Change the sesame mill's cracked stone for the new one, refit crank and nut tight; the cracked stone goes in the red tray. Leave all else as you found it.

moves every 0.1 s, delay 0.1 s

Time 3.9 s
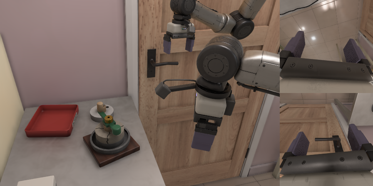C530 R538587482497600492409494460094e609569517 L535589357495600505523496597094e612545322

hold
R499499500500501500500
R496498499499503500500e496498503
R491495497498507501500e492496505
R486491496496511502500e488495505
R480487494494516503500e484495503
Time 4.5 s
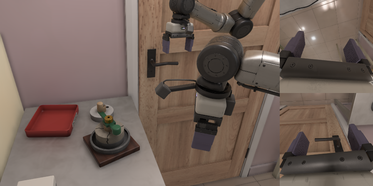C530 R536586481496600491407493464094e608568518 L535589357495600505523496597094e612545322

R474485493493520503500e480493503
R468481491491525502500e475490502
R462477489488529502500e473492493
R459475488486532502500e474497479
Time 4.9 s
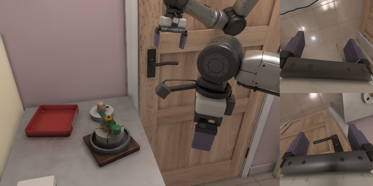C530 R526580478489598483401488492094e600565519 L535589357495600505523496597094e612545322

R459474487485532501500
R462476488485529500500
R466479490487525499500
R473484493489521499500
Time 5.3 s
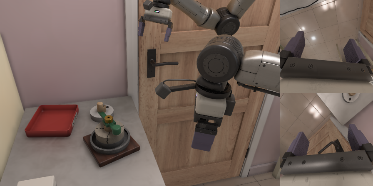C530 R510569473478593471408490538094e589564508 L535589357495600505523496597094e612545322

R478486494491517499500
R484490496493512500500
R490494497496507500500
R495497499498504500500
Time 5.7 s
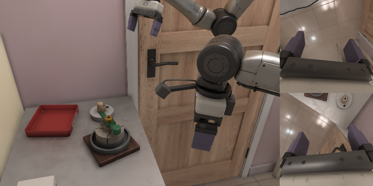C530 R500563470472589464420499560094e584562499 L535589357495600505523496597094e612545322

R498499499
hold
hold
hold
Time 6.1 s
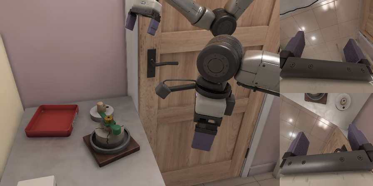C530 R499563470470588464422500563094e583562498 L535589357495600505523496597094e612545322

B504500501
B514500504
B528500507
B542500511
B553499514
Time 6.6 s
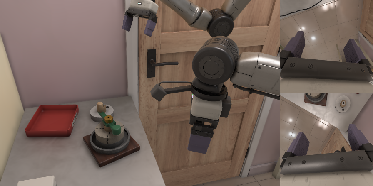C530 R494563467471588463422500562094e577562496 L531589354495600505522496598094e608545320

B561499516
B565498516
B565497516
B561497516
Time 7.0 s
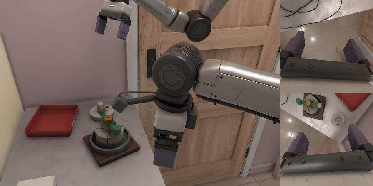C530 R469563455472588462419500559094e551562488 L511589344494600505517496598094e590545313

B554497514
B544497512
B531497508
B517498505
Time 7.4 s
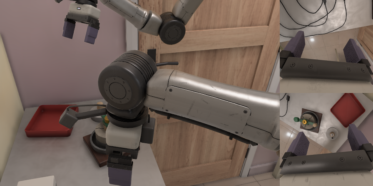C530 R445563443474588461417500555094e526562479 L491588334494600505513496599094e572545306

hold
hold
hold
hold
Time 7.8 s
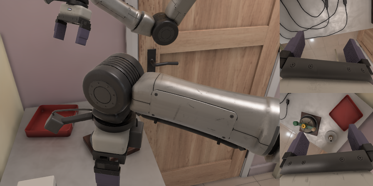C530 R441563441474588461416500555094e522562478 L488589332494600504512496599094e569545305

hold
hold
hold
R500504500e500504500 L500504500e500504500
R500512500e500512500 L500512500e500512500
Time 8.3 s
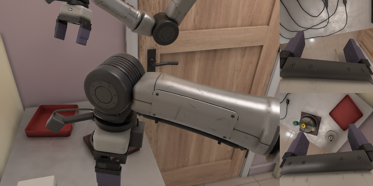C530 R441563441474588461416500555094e522562478 L488589332494600504513496599094e569545305

R500521500e500520500 L501521500e500520500
R500526500e501524500 L500526500e500524501
R500528500e502524500 L500528500e500524501
R500526500e502523500 L500525501e500523501
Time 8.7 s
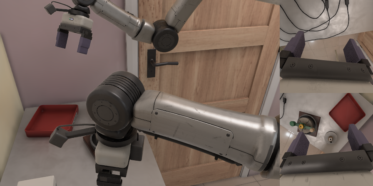C530 R441572441474588461416500555094e522569478 L488598332494600504513496599094e569552305

R500523500e501522500 L500523500e500522500
R500520500e500521500 L499520500e500521500
R500519500e500521500 L500520500e500521500
R500517500e498520500 L500517500e500520499
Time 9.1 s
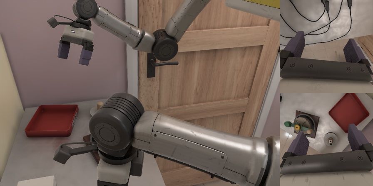C530 R441581441474588461416500555094e522578478 L488607332494600504513496599094e569561306

R500511500e497516500 L500511500e499516498
hold
hold
hold
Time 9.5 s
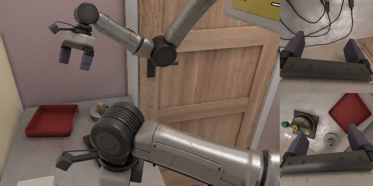C530 R441585441474588461416500555094e522585478 L488611332494600505512496599094e569568305

hold
hold
R500500500 L500499502500503500460
L499498505500506500460
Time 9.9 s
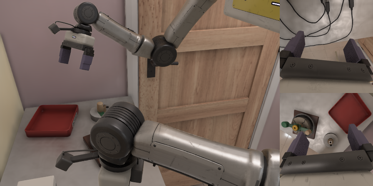C530 R441585441474588461416500555094e522585478 L488611332494600504513496599094e569567305

L498495509499512500460
L497493514498518501460
L496489520498525501464
L496487525498531501500
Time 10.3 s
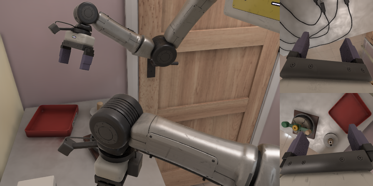C530 R441585441474588461416500555094e522585478 L487609336494600504532498595070e567566305

L495486530498536501500
L495486532498539500500
L494487533498541500500
L494488534498542501500e478491511
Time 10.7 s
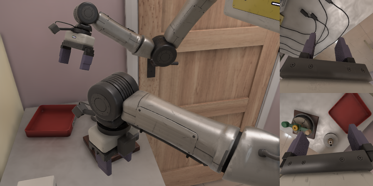C530 R441585441474588461416500555094e522585478 L485603349496600503575501566047e560562307

L494490534498542501500e479492513
L494491534498542500500e478491514
L494493533498542500500e478489515
L494495533498542500500e479489516
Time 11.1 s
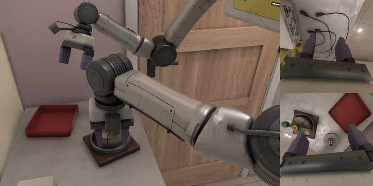C530 R441585441474588461416500555094e522585478 L483599363497600503599503511047e551558311

L494497534499542501500e479489517
L494499534499543500500e480490518
L494500533499542500500e480491520
L494501533498542500500e481491522
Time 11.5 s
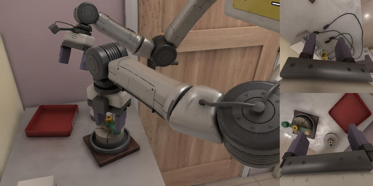C530 R441585441474588461416500555094e522585478 L480598376498600502588503452047e542554318

L494503533499542500500
L494505534499542500500
L494507533499542500500
L495508534499542500500
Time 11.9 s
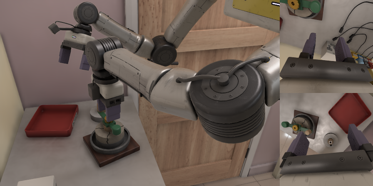C530 R441585441474588461416500555094e522585478 L477599390499600501545501411047e534550328

L494509533499542500500
L494511533500542500500
L495512530500539500500e491498530
L496511527500535500500e493500529
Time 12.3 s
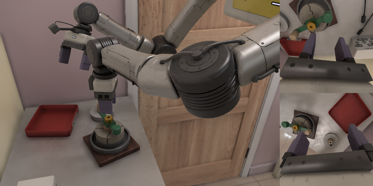C530 R441585441474588461416500555094e522585478 L475604404500600501487501401047e527546340

L496510523499529500500
L496507518499522500500
L498505511500515500500
L499503507500509500500
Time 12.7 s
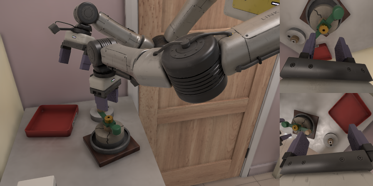C530 R441585441474588461416500555094e522585478 L473607413500600500451500413047e525546351

L500502503500504500500
hold
hold
hold
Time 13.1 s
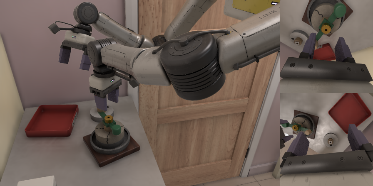C530 R441585441474588461416500555094e522585478 L473608414500600500446500416047e525546353

hold
L500505500500500500494
L500511500
L500519501
L499525502
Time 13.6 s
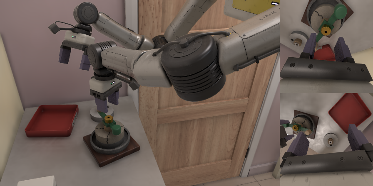C530 R441585441474588461416500555094e522585478 L473611414500600500446500416042e525546353

L499527501
L500525501
L500518500
L500513500
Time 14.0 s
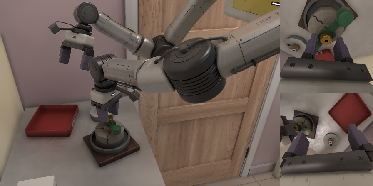C530 R441585441474588461416500555094e522585478 L473621414500600500446500416041e527550358

L500507500
hold
hold
hold
L500500499
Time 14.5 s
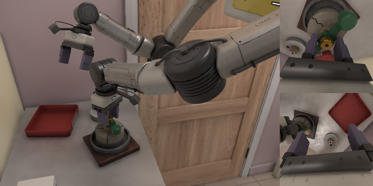C530 R441585441474588461416500555094e522585478 L473624414500600500446500416041e528552359

L500500499501500500480
hold
L500499500500500500500
hold
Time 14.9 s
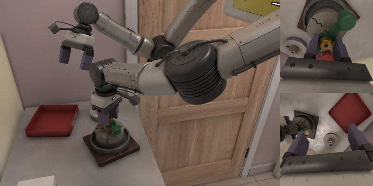C530 R441585441474588461416500555094e522585478 L473624414500600501446501416031e528552359

L500500500
hold
L500500500500497500492
L500500500500483500500
L500500500500465500500
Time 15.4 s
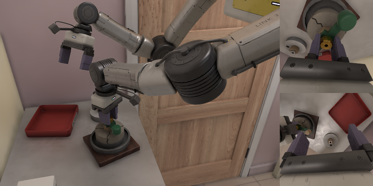C530 R441585441474588461416500555094e522585478 L473624414500600501447501415028e528552359

L500499500500451500500e505509501
L500499500500447500500
L500499500500457500500
L500500499500471499500
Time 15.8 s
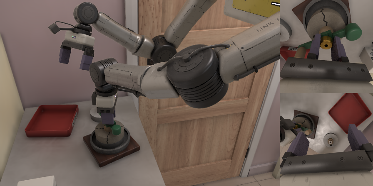C530 R441585441474588461416500555094e522585478 L473624414500600500504500400028e529555359

L500500499500479499500
L500500499500481500500
L500500499500481500500
L500499499500478499500
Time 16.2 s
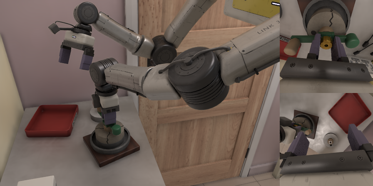C530 R441585441474588461416500555094e522585478 L473624414500600500539501408028e530556359

L500499499500466499500
L500499499500452499500e506509503
L500499499500444499500
L500499499500442499500
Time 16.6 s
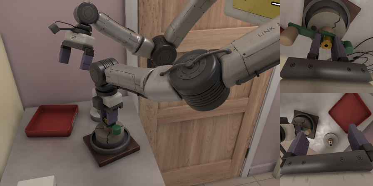C530 R441585441474588461416500555094e522585478 L473624414500600500577500436028e531558360

L500499499500442499500
L500499499501442499500e508510505
L501499499501442500500
L501499499500442499500
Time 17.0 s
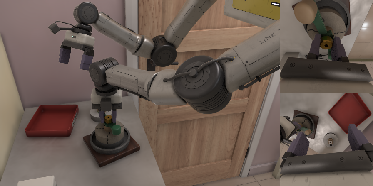C530 R441585441474588461416500555094e522585478 L473624414500600500599500514028e534562362

L501499499501442499500e504505503
L500499500501442500500
L501499500501442499500e500500500
L501499500501442499500e498498497
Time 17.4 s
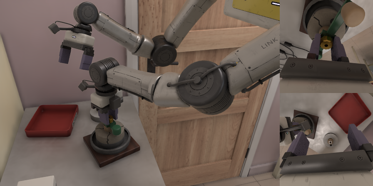C530 R441585441474588461416500555094e522584478 L473624414500600500557500582028e537564364

L501499500501443500500
L501499500501442500500e499500498
L501499500501442500500
L500499500501442500500e499499498
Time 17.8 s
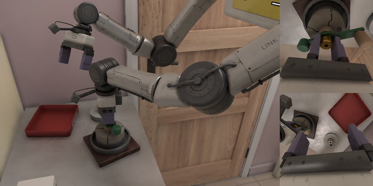C530 R441585441474588461416500555094e522585478 L473624414500600500479500598028e536564364

L500499501501442500500
L500499501501442500500e499499499
L500499501501442500500e499498497
L500499501501443500500
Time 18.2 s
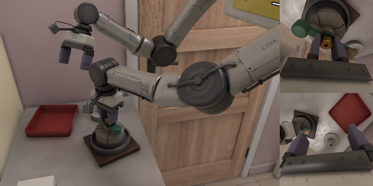C530 R441585441474588461416500555094e522585478 L473624414500600500414500550028e536564364

L500499501501447500500e503504502
L500499501500455500510
L500499501500473500508
L500499501501489501500
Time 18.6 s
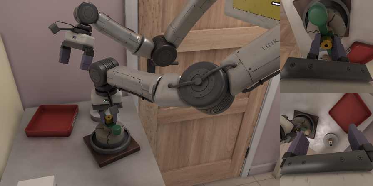C530 R441585441474588461416500555094e522584478 L473624414501600500402500479028e537565365

hold
hold
hold
hold
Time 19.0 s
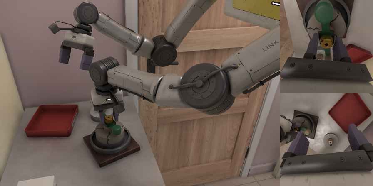C530 R441585441474588461416500555094e522584478 L473623414500600501405500470036e538566365

hold
hold
L500500500500518500500
L500500500500536500500
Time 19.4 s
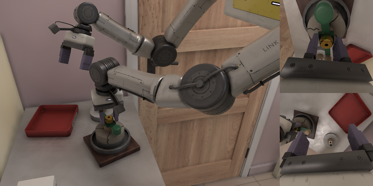C530 R441585441474588461416500555094e522584478 L473623414500600501404500471036e538566365

L499500500500549500500
L499500500500554500500
L500500500500557500500
L500500500500557500500
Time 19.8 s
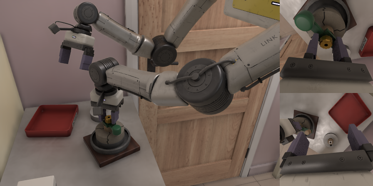C530 R441585441474588461416500555094e522584478 L473623414500600501409500541036e535563363

L500500500500557500500
L499500500500558500500
L500500500500558500500
L500500500500557500500
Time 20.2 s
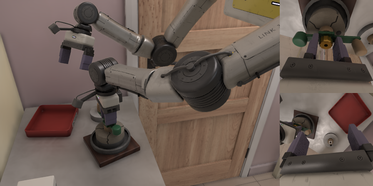C530 R441585441474588461416500555094e522584478 L473624414500600500468500595036e532558361

L500500500500557500500
L500500500500557500500
L500500500500558500500
L500500500500558500500e497495498
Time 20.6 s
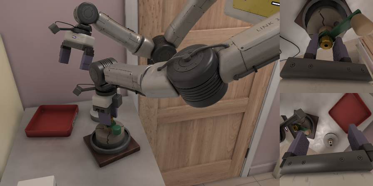C530 R441585441474588461416500555094e522584478 L473624414500600500546500589036e529555360

L500500500501558500500
L500500500500557500500
L500500500500557500500
L500500500500557500500
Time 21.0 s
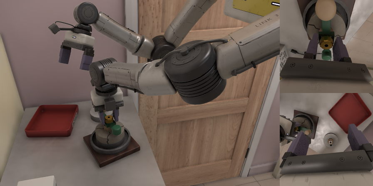C530 R441585441474588461416500555094e522585478 L473624414500600500597500526036e528552359

L500500500500558500500
L500500500500558500500
L499500500500558500500
L499500500500557500500
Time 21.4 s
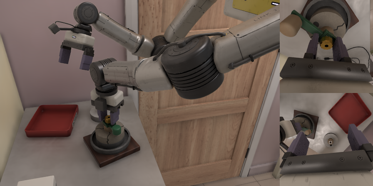C530 R441585441474588461416500555094e522585478 L473624414500600500585500447036e526549359

L500500500500557499500
L500499500500557500500
L500499500500558500500
L500500500500557500500
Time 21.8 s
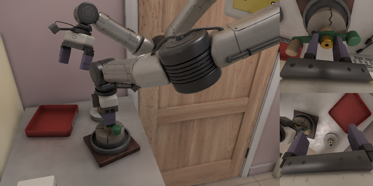C530 R441585441474588461416500555094e522585478 L473624414500600500520500402036e524546359

L500500500500553500500
L500500501500545500487
L500500500500529500500
hold
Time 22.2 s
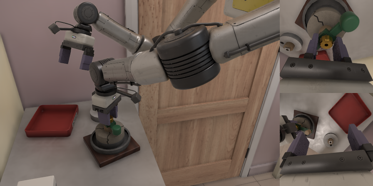C530 R441585441474588461416500555094e522585478 L473624414500600500452500412036e523544359

L500500500500487500500
L500500500500466500500e503506500
L500500500500452500500
L500500500500445500494
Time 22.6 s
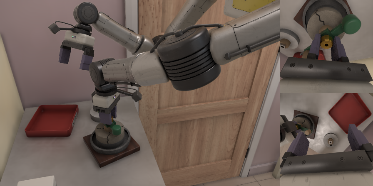C530 R441585441474588461416500555094e522585478 L473624414500600500476500403028e524545359

L500500500500442500500
L500500501500442500500
L500500501500442500500
L500500501500442500500
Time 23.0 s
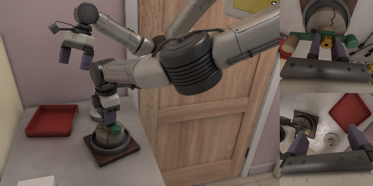C530 R441585441474588461416500555094e522584478 L473624414500600500554500416028e525547359

L500500502500442500500
L500500502500442500500
L500500502500442500500
L500500502500442500500e505510502
